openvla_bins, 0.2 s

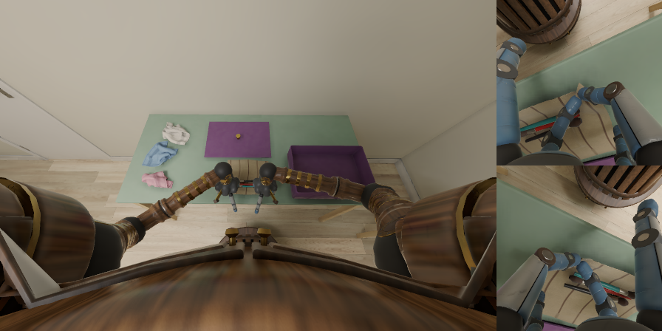R 89 159 989, 0 47 88, -94 -31 16, 0, tips 0 -10 175, 123 0 175, 0 7 173, -116 0 177. L -112 156 991, 0 47 88, -94 30 -16, 0, tips 0 11 175, 115 0 177, 0 -8 173, -116 0 177. Base. Head 0 62. Camera 1786, 0 -47 -88

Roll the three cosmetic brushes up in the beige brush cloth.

128 126 127 128 128 128 0 128 128 128 128 128 128 128 128 128 128 128 128 128 126 127 128 128 128 0 128 128 128 128 128 128 128 128 128 128 128 128 128 128 128 128 128
